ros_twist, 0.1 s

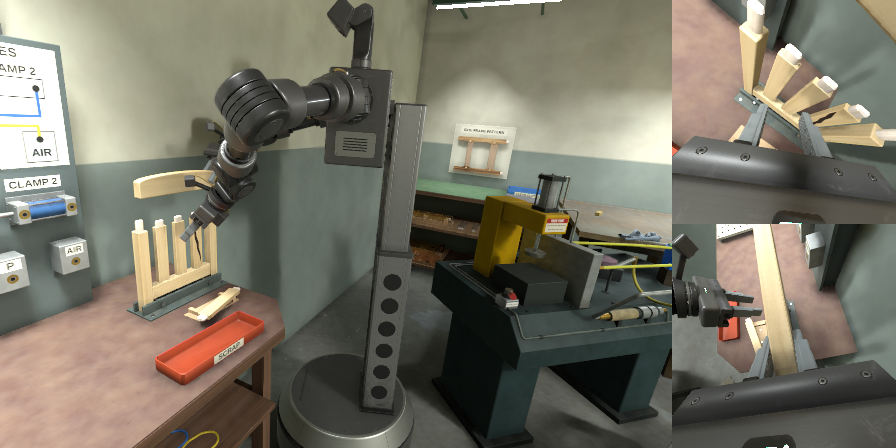R 483 188 338, 27 62 -73, 92 -40 0, 26. L 466 352 221, 66 -11 -74, 1 -99 16, 45. Base. Camera 21 1255 543, 6 -96 -28, -99 -8 7

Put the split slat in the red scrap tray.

right_twist: {linear: {x: 0.002, y: 0.003, z: 0.000}, angular: {x: 0.00, y: 0.00, z: 0.00}}
right_gripper: {position: 0.000}
left_twist: {linear: {x: -0.025, y: -0.118, z: -0.049}, angular: {x: 0.19, y: -0.43, z: -0.58}}
left_gripper: {position: 0.045}
cmd_vel: {linear: {x: 0.000, y: 0.000}, angular: {z: 0.00}}
